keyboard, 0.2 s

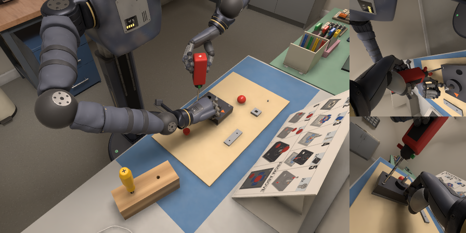R 105 684 585, 50 81 31, 68 -59 43, 0, tips 21 44 80, 17 47 124, 7 43 74, -10 40 67, -22 39 60. L 59 530 652, -2 71 -71, 100 -5 -8, 35, tips 18 -22 123, 18 -73 126, 4 -71 126, -13 -70 122, -29 -68 109. Base. Camera 1585, -4 77 64, 100 5 0

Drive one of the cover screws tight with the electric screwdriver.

L> a1 r4 q3 x15 thumb -2 0 1 index 0 1 -1
